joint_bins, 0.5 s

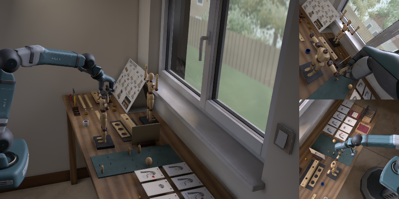R joints -26 7 98 37 0, 542 254 334, 1 1 -100, 90 44 1, 4, tips 16 33 125, 16 58 126, 7 45 62. Torso joints 560. Base. Camera 380 -1376 1004, 21 90 -39, 98 -21 4

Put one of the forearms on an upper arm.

128 129 132 123 128 0 128 128 128 128 128 128 128 128 128 128 128 128 128
